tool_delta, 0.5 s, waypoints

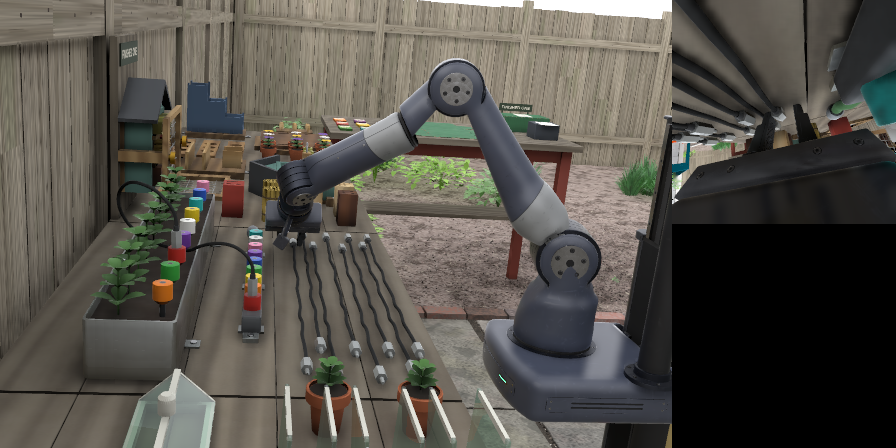R -66 452 1525, -7 71 71, -100 0 -9, 29. Base. Camera 472, 2 26 97, 100 -7 0

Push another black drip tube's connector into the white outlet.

R504500504500500500500 B500500500
